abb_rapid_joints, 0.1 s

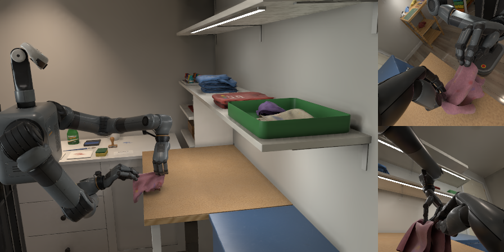R joints 30 -4 -91 69 -72 -109 131, 419 155 923, 96 6 -28, 28 -45 85, 0, tips 15 39 123, 24 50 125, 6 52 127, -13 48 121. L joints 47 51 -43 106 84 -90 -52, 531 153 927, 10 31 -95, 27 91 32, 0, tips 19 -44 121, 25 -58 123, 6 -52 125, -13 -50 121. Torso joints 658. Base. Camera 399 -1322 1463, 18 96 -22, 98 -19 -4
T_ROB_R: MoveAbsJ [30.1,-4.4,-91.2,69.0,-72.2,-108.5,131.0], vmax, fine, tool0;
T_ROB_R: g_MoveTo 0.0;
T_ROB_R: Set_thumb [14.8,38.9,123.5];
T_ROB_R: Set_index [23.8,50.3,124.9];
T_ROB_R: Set_middle [5.6,51.8,126.5];
T_ROB_R: Set_ring [-12.6,47.9,120.8];
T_ROB_L: MoveAbsJ [47.5,51.0,-43.2,105.7,84.4,-89.9,-51.7], vmax, fine, tool0;
T_ROB_L: g_MoveTo 0.0;
T_ROB_L: Set_thumb [19.1,-43.6,121.4];
T_ROB_L: Set_index [24.6,-58.4,123.4];
T_ROB_L: Set_middle [5.6,-51.7,125.0];
T_ROB_L: Set_ring [-12.9,-50.5,121.4];
Set_torso [658.0];
Set_base [0.0,0.0,0.0];

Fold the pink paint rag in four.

T_ROB_R: MoveAbsJ [29.6,-4.4,-91.0,68.6,-72.3,-109.0,132.1], vmax, fine, tool0;
T_ROB_R: Set_thumb [21.6,70.1,108.5];
T_ROB_R: Set_index [21.8,30.0,115.0];
T_ROB_R: Set_middle [5.6,39.0,119.8];
T_ROB_R: Set_ring [-12.6,48.0,121.3];
T_ROB_L: MoveAbsJ [47.8,50.5,-43.8,105.3,83.8,-90.0,-51.4], vmax, fine, tool0;
T_ROB_L: Set_thumb [20.9,-66.9,109.6];
T_ROB_L: Set_index [23.5,-45.0,118.2];
T_ROB_L: Set_middle [5.6,-40.7,119.1];
T_ROB_L: Set_ring [-13.0,-50.9,121.4];
